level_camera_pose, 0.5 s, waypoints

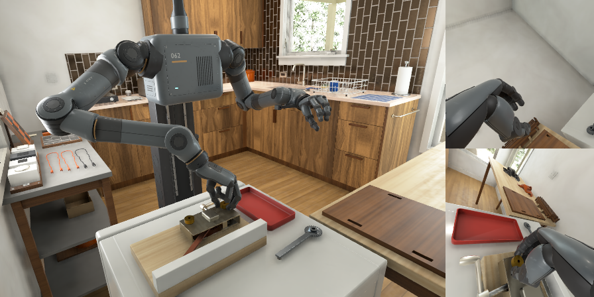R -13 403 673, 1 100 -1, 99 -1 -15, 18, tips 17 30 123, 25 66 125, 6 62 124, -13 41 57. L 311 229 872, 15 65 -75, -13 76 63, 36, tips 17 -21 124, 26 -73 125, 6 -73 124, -13 -40 67. Camera 482, -1 33 94, 100 4 0
R497601418501600499599499485018t500500500i500500500m500500500r500500500 L578557468515565425487576563036t500500500i500500500m500500500r500500500

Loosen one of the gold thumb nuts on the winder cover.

R497601418501600499573500568001t503526491i499481493m500489495r500501500 L578557468515565425486576563035t500499500m500499500
